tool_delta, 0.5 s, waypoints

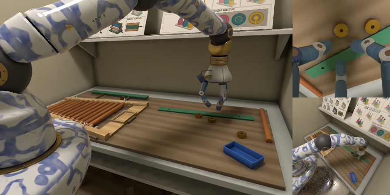R 245 267 663, 0 100 0, -8 0 100, 31, tips 0 -23 146, 21 12 146, -21 11 146. Base. Camera 1147, -2 32 95, 100 5 0

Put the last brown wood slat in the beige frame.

R500500500500500500500i500500500m500500500 B500467500
